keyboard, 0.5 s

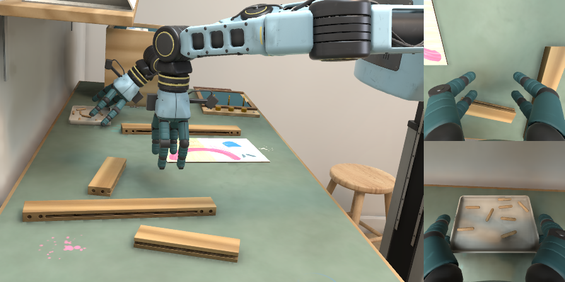R -282 375 1320, -69 71 -13, -19 -1 98, 112, tips 19 -77 125, 19 77 124, -19 83 121, -19 -83 121. L -54 335 913, 0 100 -1, 26 0 -97, 61, tips 19 39 131, 19 -39 131, -19 -39 131, -19 39 131. Base. Camera 396, 3 31 95, 99 -10 0

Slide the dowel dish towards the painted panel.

R> d59 w19 q1 middle 0 -7 2 ring 0 7 2
